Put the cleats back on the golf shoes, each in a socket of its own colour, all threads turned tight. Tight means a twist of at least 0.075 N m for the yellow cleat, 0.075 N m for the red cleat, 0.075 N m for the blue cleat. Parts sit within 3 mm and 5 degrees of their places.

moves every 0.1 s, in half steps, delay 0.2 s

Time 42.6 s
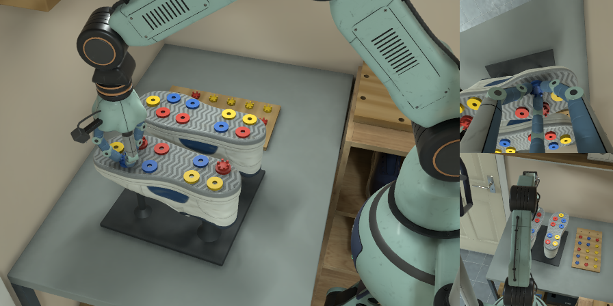C544 R454668426500600500459500591017t500484646i517507646m489510646e531567418

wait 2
Ri490501497m504490497
hold
Rt500504499i494500498m503494498
R500498500t500501500i499500500m501498500
R500494500t500498500i501501500m499501500
R500484500t500496500i503502500m497502500
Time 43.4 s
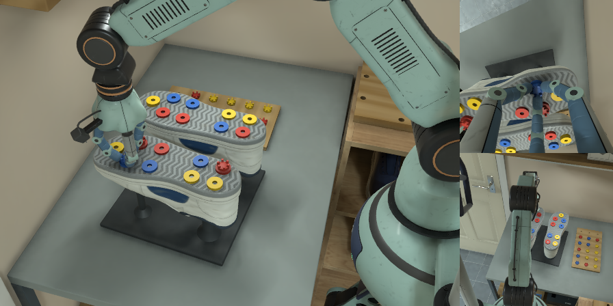C544 R454668426500600500457500590018t500483647i517507647m488510647e531567418

R502472506500498500500t500495499i504503499m494503499
R505470526500486500500i503503500m493502500
R513476553500474500500t500497500m495501500
R521480589500468500500i500501500
R527480615500462500500m499499500
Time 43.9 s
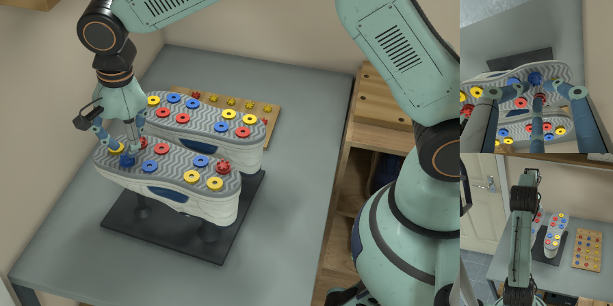C544 R455662432500600500449500586029t500478646i520511646m481512647e534565420

R531484626500456498500
R531492628502454498500
R529498627502452500500i500501500
R531504626502448500500
R531510626502446500500
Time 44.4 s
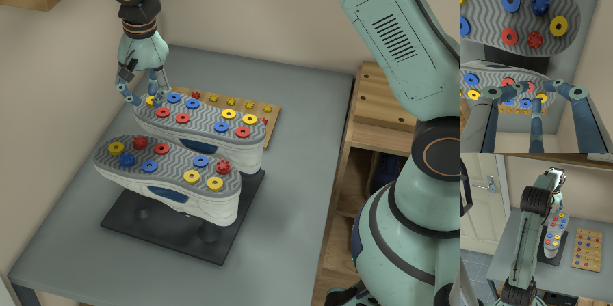C544 R463659465500600500419500559030t500477646i520511646m480512647e537565432

R531518626502444498500
R529526625500442498500
R529534623500442500500
R529544619502444500500
R529556615502444500500
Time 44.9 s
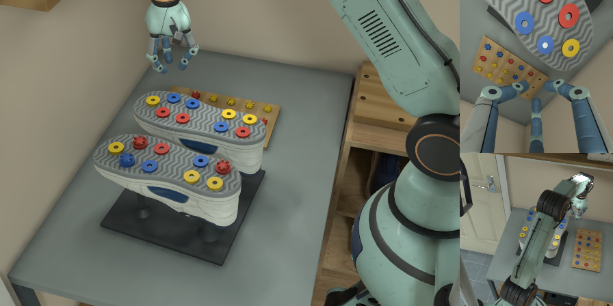C544 R472665502500600499400500505030t500477646i520512646m480512647e536574449

R526570607502444500500
R524584597502446500500
R519598579502450500500
R514610563502454502500
R509614544502456502500
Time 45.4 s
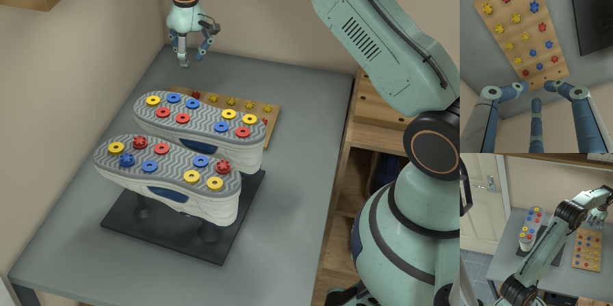C544 R478684527500600499408500461030t500477646i520512646m480512647e533593467

R503604524502460500500
R503582510502466500500
R500552502502474500500
R500522498500486500500
R500508498
